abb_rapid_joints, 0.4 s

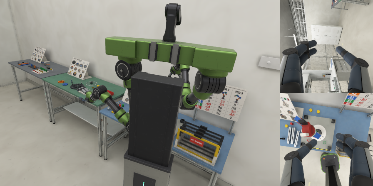R joints -20 40 101 27 -103 118, 667 12 1332, 43 -6 -90, -5 -100 5, 47, tips 0 -33 145, 12 32 147, -12 32 147. L joints 78 -17 140 1 -78 -1, 181 661 1258, 23 97 -8, -2 -7 -100, 49, tips 0 34 146, 12 -33 146, -12 -32 146. Torso joints 817. Base. Camera -802 -149 1842, 86 29 -41, 34 -94 6
T_ROB_R: MoveAbsJ [-19.9,40.1,100.7,26.5,-102.5,117.7], vmax, fine, tool0;
T_ROB_R: g_MoveTo 47.3;
T_ROB_R: Set_thumb [0.0,-32.7,145.4];
T_ROB_R: Set_index [11.5,31.7,146.7];
T_ROB_R: Set_middle [-11.5,31.7,146.7];
T_ROB_L: MoveAbsJ [77.8,-17.0,140.4,0.7,-77.8,-0.9], vmax, fine, tool0;
T_ROB_L: g_MoveTo 49.4;
T_ROB_L: Set_thumb [0.0,34.0,145.8];
T_ROB_L: Set_index [11.5,-32.5,146.4];
T_ROB_L: Set_middle [-11.5,-32.5,146.4];
Set_torso [816.8];
Set_base [0.0,0.0,0.0];

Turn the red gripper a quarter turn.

T_ROB_R: MoveAbsJ [-23.2,52.7,76.1,29.3,-97.2,122.3], vmax, fine, tool0;
T_ROB_R: g_MoveTo 47.0;
T_ROB_R: Set_thumb [0.0,-32.3,145.8];
T_ROB_R: Set_index [11.5,31.9,147.1];
T_ROB_R: Set_middle [-11.5,31.9,147.1];
T_ROB_L: MoveAbsJ [77.7,-17.1,140.4,0.3,-77.4,-0.4], vmax, fine, tool0;
T_ROB_L: g_MoveTo 49.2;
T_ROB_L: Set_thumb [0.0,33.8,145.4];
T_ROB_L: Set_index [11.5,-32.8,146.4];
T_ROB_L: Set_middle [-11.5,-32.8,146.5];
Set_base [0.0,-0.1,0.0];
